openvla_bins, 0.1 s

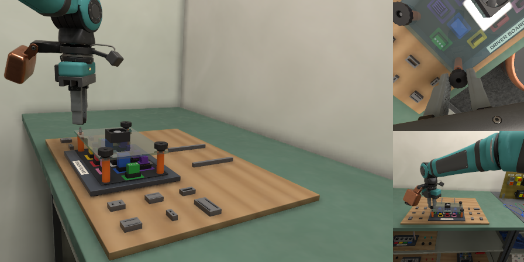R -259 -31 720, -6 97 24, 6 24 -97, 24. Camera 256, 5 -97 -23

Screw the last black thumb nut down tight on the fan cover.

128 130 128 128 128 128 33
